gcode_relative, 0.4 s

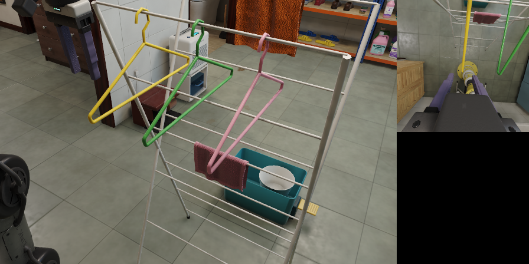R 300 132 1217, 9 0 -100, -1 -100 0, 45. Camera -97 -366 1498, 70 41 -58, 52 -86 3

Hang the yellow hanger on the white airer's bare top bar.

G91 G1 X-12.6 Y-0.1 Z5.9
